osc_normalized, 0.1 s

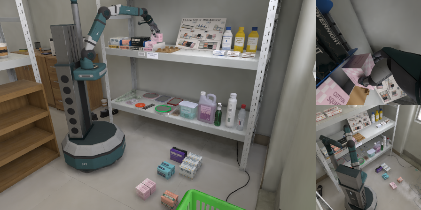R 582 398 1063, 36 -17 -92, 41 91 -1, 52, tips 16 13 125, 21 80 125, 4 79 126. Base. Camera 683 -1653 1253, -4 92 -40, 100 4 -1

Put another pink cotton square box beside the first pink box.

[-0.008, -0.005, -0.043, 0.000, 0.000, 0.000, 0.00, 0.000, 0.000, 0.000, 0.000, 0.000, 0.000, 0.000, 0.000, 0.000, 0.000, 0.000, 0.000]
